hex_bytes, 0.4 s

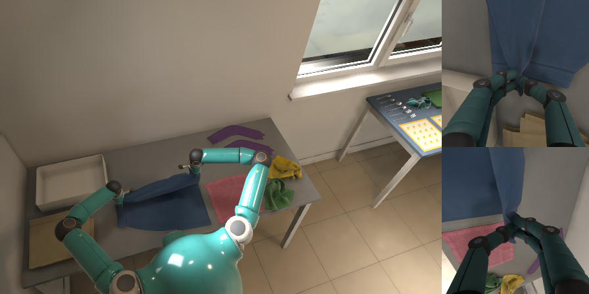R -56 1352 976, -9 95 31, -31 -32 90, 0, tips 0 -7 145, 12 5 145, -12 4 146. L -438 1477 857, -10 96 27, 31 29 -90, 0, tips 0 12 145, 12 -4 147, -12 -5 147. Base. Camera 1567, 5 76 65, 100 -7 0

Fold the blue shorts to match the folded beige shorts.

7EE62488176D7F07E6FFF8008008008008008008008008007F487E81687B801812FFF800800800800800800800800800800800800
